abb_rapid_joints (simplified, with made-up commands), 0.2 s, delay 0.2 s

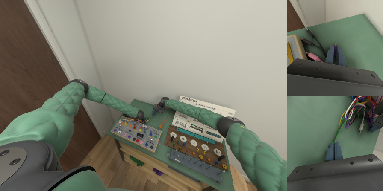R joints 66 9 -95 62 -78 57 -156, 811 181 21, -21 45 -87, -29 82 50, 3. L joints 75 45 -121 101 26 -82 -45, 742 384 15, 46 57 -68, 77 -63 0, 10. Torso joints 897. Camera 147 35 827, 72 28 -63, 36 -93 0
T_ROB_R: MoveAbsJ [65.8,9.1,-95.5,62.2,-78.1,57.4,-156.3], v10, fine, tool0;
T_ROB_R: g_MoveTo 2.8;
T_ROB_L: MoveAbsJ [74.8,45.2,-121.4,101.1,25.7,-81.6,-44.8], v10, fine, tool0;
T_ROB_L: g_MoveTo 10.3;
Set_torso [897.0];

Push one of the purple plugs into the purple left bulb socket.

T_ROB_R: MoveAbsJ [65.9,9.3,-95.4,62.4,-78.1,57.4,-156.3], v20, fine, tool0;
T_ROB_R: g_MoveTo 0.0;
T_ROB_L: MoveAbsJ [77.6,46.4,-120.1,104.0,30.1,-85.7,-44.0], v200, fine, tool0;
T_ROB_L: g_MoveTo 0.0;
